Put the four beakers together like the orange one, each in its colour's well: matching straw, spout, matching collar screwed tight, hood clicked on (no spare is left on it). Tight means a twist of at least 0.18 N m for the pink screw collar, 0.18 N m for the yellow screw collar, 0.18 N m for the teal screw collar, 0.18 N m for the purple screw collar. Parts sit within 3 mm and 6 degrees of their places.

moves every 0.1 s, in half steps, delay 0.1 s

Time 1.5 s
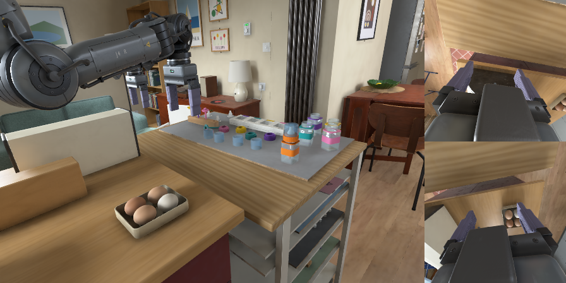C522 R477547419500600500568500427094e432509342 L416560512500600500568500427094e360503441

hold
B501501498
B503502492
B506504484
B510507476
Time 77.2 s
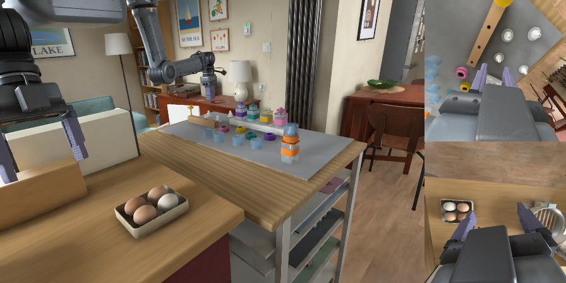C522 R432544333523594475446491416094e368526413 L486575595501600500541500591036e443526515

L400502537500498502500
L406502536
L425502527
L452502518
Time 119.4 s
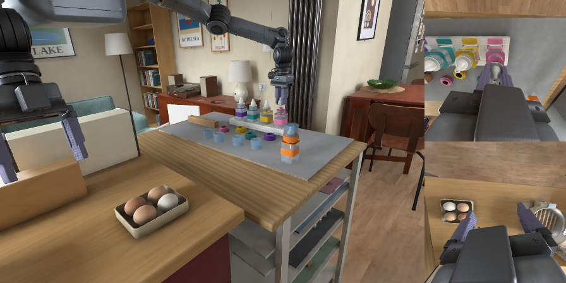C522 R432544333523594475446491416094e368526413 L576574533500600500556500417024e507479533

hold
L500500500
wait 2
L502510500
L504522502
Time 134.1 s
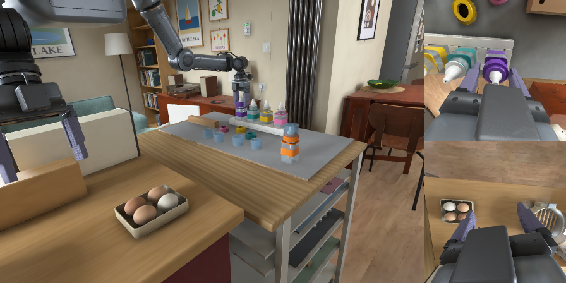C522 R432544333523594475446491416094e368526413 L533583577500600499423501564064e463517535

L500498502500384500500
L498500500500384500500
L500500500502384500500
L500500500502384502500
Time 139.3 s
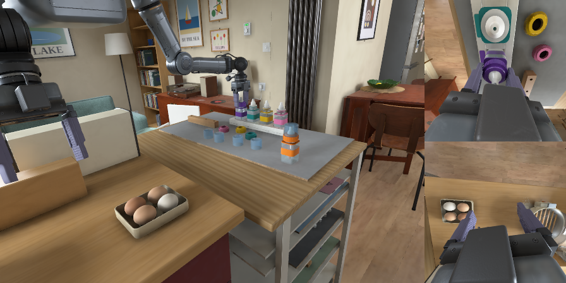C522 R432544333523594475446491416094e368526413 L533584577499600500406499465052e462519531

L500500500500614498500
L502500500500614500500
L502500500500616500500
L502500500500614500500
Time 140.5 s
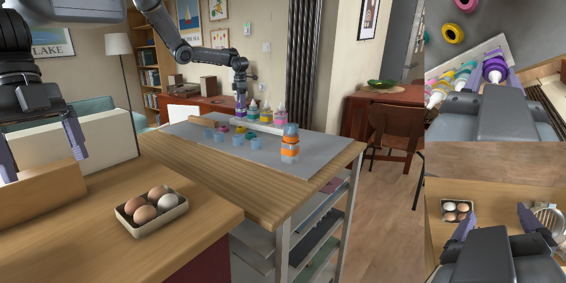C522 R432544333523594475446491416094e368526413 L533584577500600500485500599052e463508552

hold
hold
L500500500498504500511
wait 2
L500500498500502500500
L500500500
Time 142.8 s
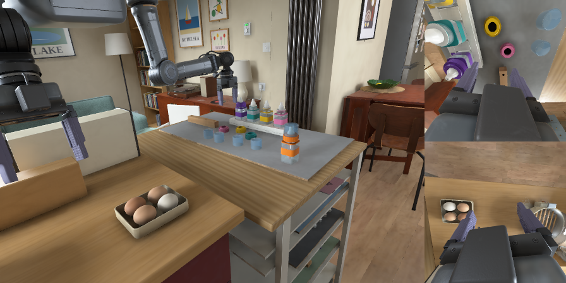C522 R432544333523594475446491416094e368526413 L512576555500600500423500436072e444527500

L473536471500390500500
L480548480500390500500
L487558487500390500500
L495564493500392500500
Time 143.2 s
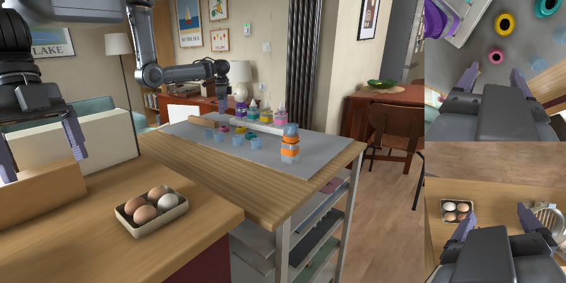C522 R432544333523594475446491416094e368526413 L507587550500600500498500400072e432527500

L500562498500402500500
L502546500500428500500
L500528502500456500500
L500512500500480498500
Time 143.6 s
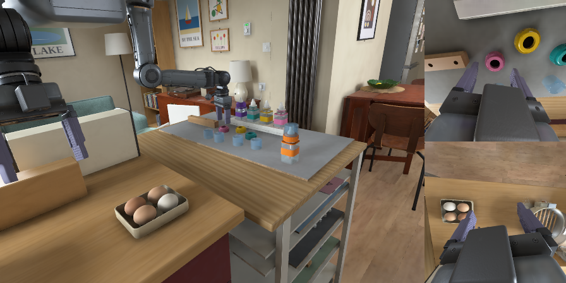C522 R432544333523594475446491416094e368526413 L507597550499600499552500415072e432527502

hold
hold
hold
hold
L500514502
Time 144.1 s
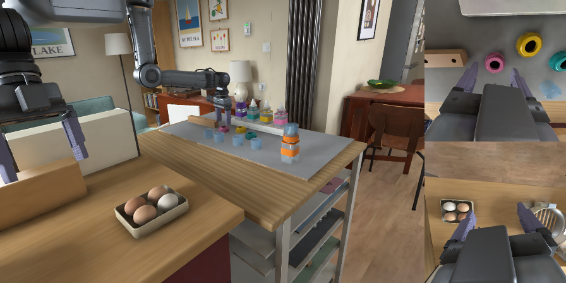C522 R432544333523594475446491416094e368526413 L507598550500600500554499416072e432527501

L500532502
L500542500
L500542500
L500532500
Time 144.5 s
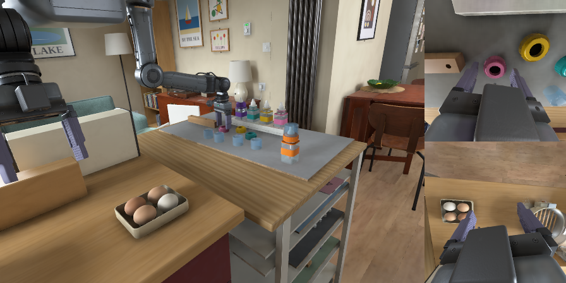C522 R432544333523594475446491416094e368526413 L507606550500600500554499416072e434527502

L500520500502500500473
hold
L500502500
hold
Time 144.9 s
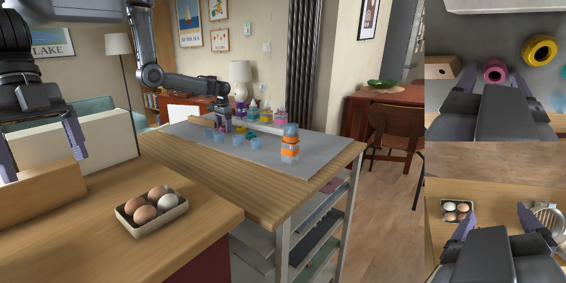C522 R432544333523594475446491416094e368526413 L507609550500600500554500416072e434527503

hold
hold
hold
hold
L500496500
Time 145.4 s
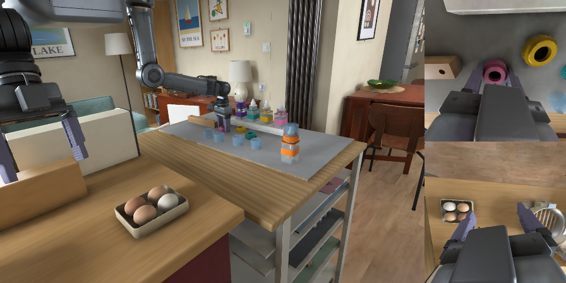C522 R432544333523594475446491416094e368526413 L507609550500600500554500416052e434527503

L500482500
L500464500500496502500
L504438498498474502500
L512416497498448500500
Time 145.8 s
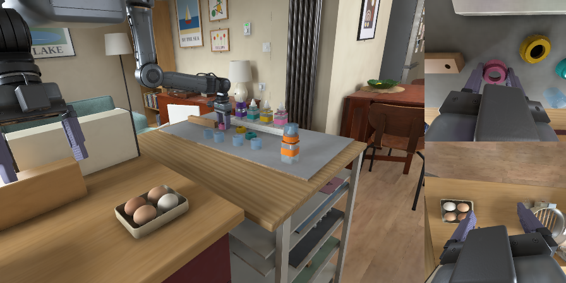C522 R432544333523594475446491416094e368526413 L508600550500600500561500421052e433527502

L533416491500422500500
L555428487500404500500
L578442483500398500500
L592456478500400500500
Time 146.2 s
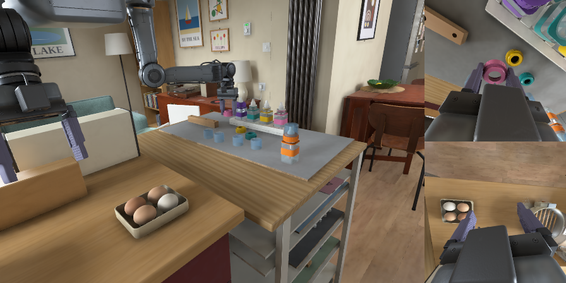C522 R432544333523594475446491416094e368526413 L519584547500600500597500477052e439527508

L597462477500402502500
L597462477500402500500
L596462479500404498500
L597462477500404500500
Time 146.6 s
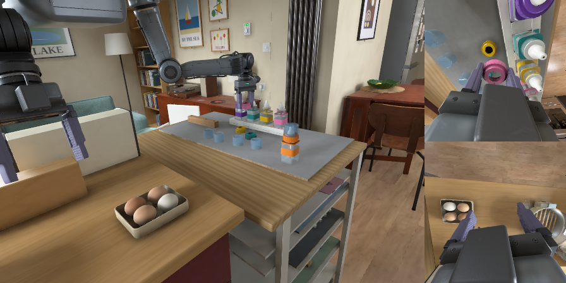C522 R432544333523594475446491416094e368526413 L540576542500600500587500550052e458523516

L597460477500402500500
L596460479500402498500
L595462477500402498500
L593466476500404500500e605436472
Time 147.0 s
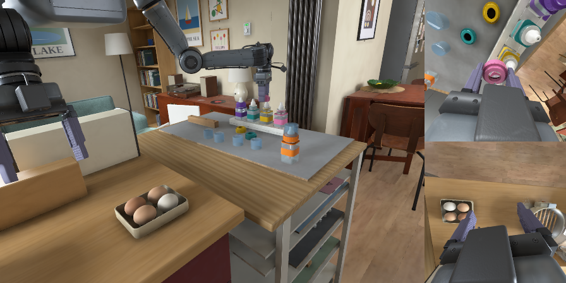C522 R432544333523594475446491416094e368526413 L562567537500600500529500596052e482513516

L584482482500402500500e598430457
L566502486500406500500e585428452
L537518489500430500500
L513526493502458500500
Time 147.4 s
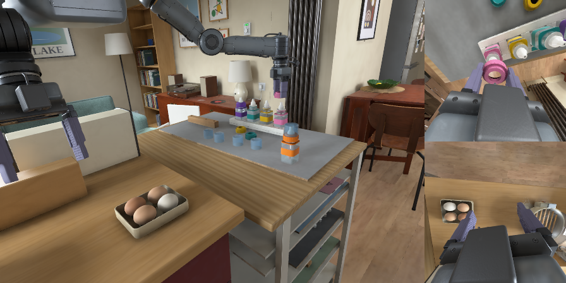C522 R433544333523594475446491416094e368526413 L576566534500600499463501593052e500498508

L500520498502480500500
hold
hold
hold
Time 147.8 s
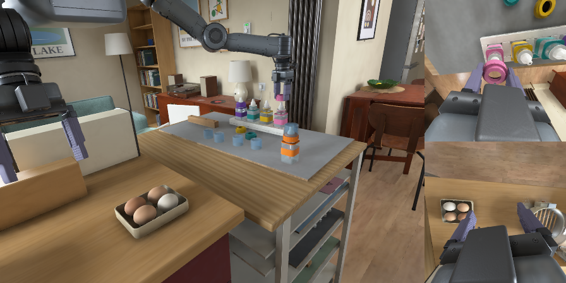C522 R432544333523594475446491416094e368526413 L576569534500600500455500589052e501497506

hold
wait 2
L500526498511500489500
L498550498520500478500
L489548493520500480500
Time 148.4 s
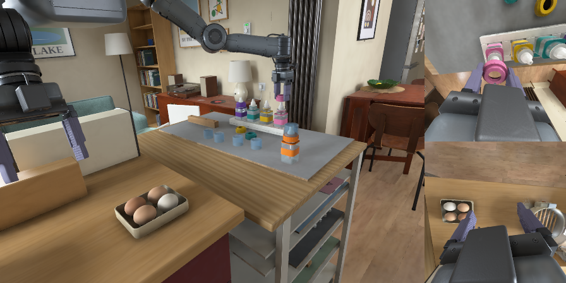C522 R433544333523594475446491416094e368526413 L577572533505600505455498589052e496502502

L492530495515500485500
L498518498
L498514498
L500510500
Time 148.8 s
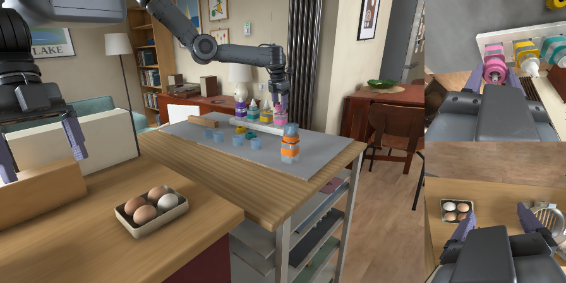C522 R432544333523594475446491416094e368526413 L575579532514598514455494589052e491507497

L502508500
L506506505
L505504507
L505504507493500507500
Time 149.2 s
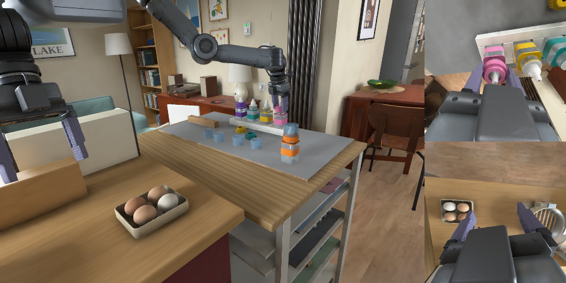C522 R432544333523594475446491416094e368526413 L576581533514598514455494589052e492506498

L502504502485500515500
L500506500480500518500
L496510498482500518500
L492514495489500513500
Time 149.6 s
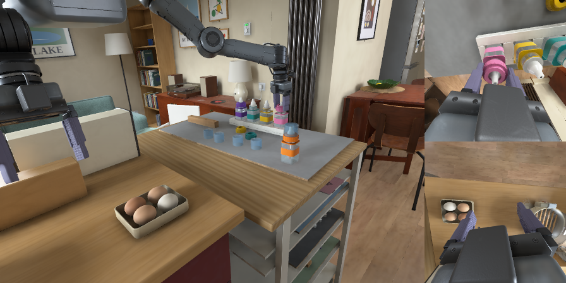C522 R433544333523594475446491416094e368526413 L577580534504600504455498589052e501497505

L491518493
hold
hold
hold
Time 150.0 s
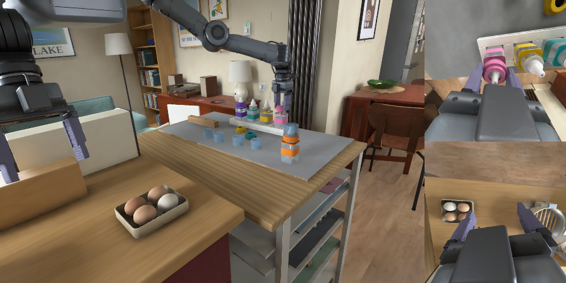C522 R433545333523594475446491416094e368526413 L576581533500600501455499589052e502496505

hold
L498504500500532500500e486518503
L498504500500568498500
L498504500500592498500
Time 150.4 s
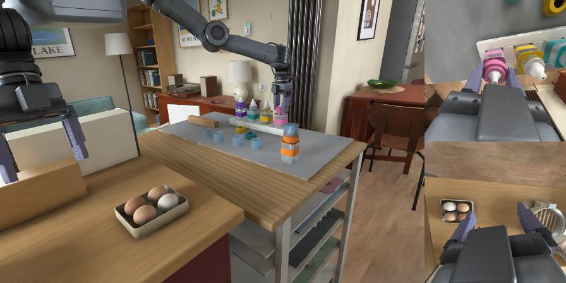C522 R432544333523594475446491416094e368526413 L576582533499600500471500596052e500499506

L500504500500604500500
L500504500500610500500
L498504498500612498500
L498504498500612498500
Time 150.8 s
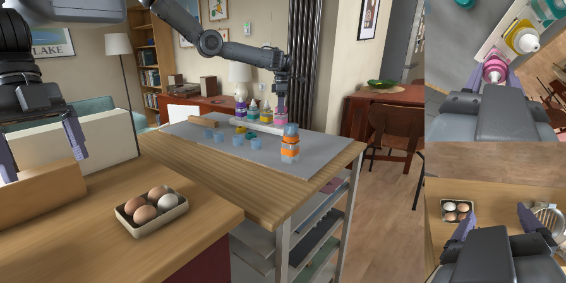C522 R432544333523594475446491416094e368526413 L576582533499600500538500593052e496503509

L500504498498610500500
L500504498498610500500
L498504498498612500500
L498504498498612500500
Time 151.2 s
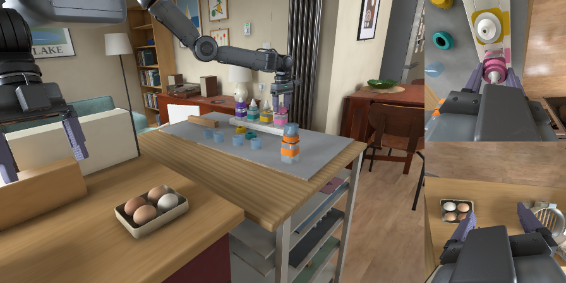C522 R432544333523594475446491416094e368526413 L576582534500600500597500524052e490507514

L498504498500612500500e491502527
L498504498500612500500
L498504498498612500500
L498504498498612500500
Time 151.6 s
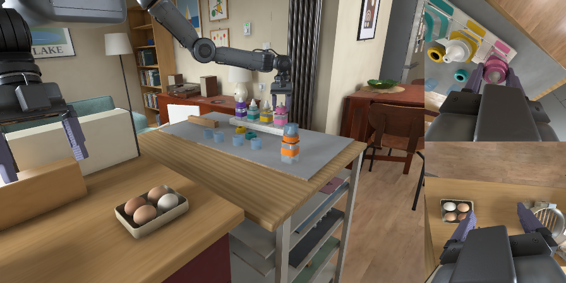C522 R432544333523594475446491416094e368526413 L576582534500600501588500452052e489507518

L498504498500610500500
L498504498500610500500
L498504498500612500500
L498504498500612500500
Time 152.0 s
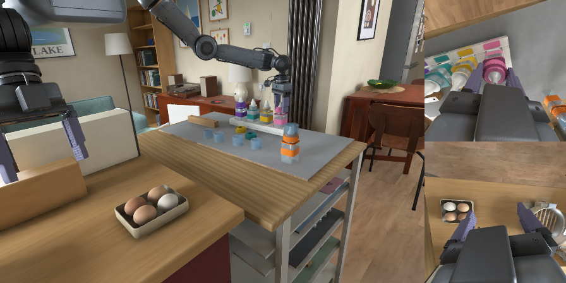C522 R432544333523594475446491416094e368526413 L576583533501600500513500401052e492503525

L498504498500612502500
L498504498500612502500
L498504498500610500500
L498504498500610500500
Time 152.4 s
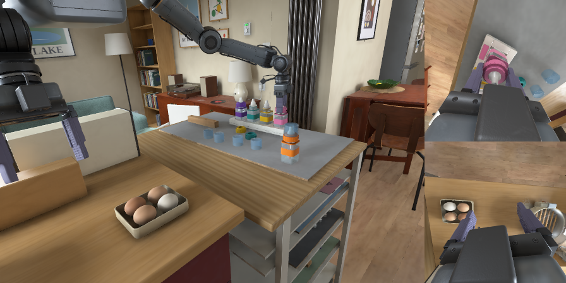C522 R432544333523594475446491416094e368526413 L576583533500600500434500425052e498496529

L498504498500612500500
L498504498500612500500
L498504498500610500500
L498504498500610500500
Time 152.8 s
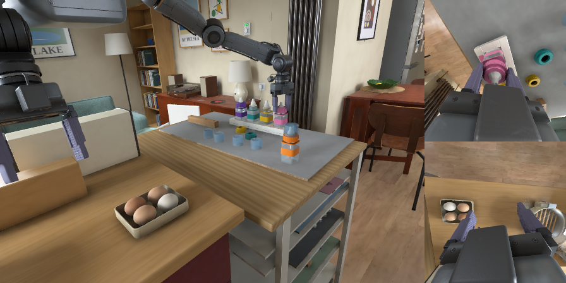C522 R432544333523594475446491416094e368526413 L576583533500600500400500499052e502489530

L498504498500612500500
L498504498500612498500
L498504498500612498500
L500504498500610500500
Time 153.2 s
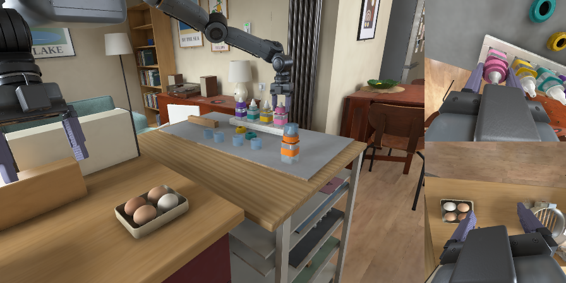C522 R432544333523594475446491416094e368526413 L576583533500600500433500574052e505486530

L500504498500608500500
L500504498500598498500
L500504498500580498512
L500502496500546500500
